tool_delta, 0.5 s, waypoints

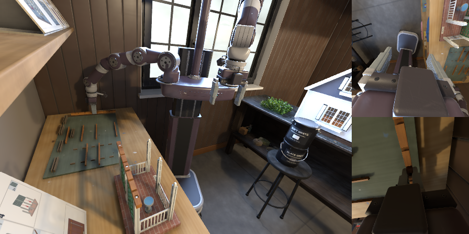R -538 559 1038, -1 100 0, -40 0 92, 14. L 215 204 569, 0 100 0, -99 0 -14, 94. Base. Camera 1448, 5 46 89, 99 -11 0

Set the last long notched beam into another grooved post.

R459365381500499461486 L500499500 B500500500
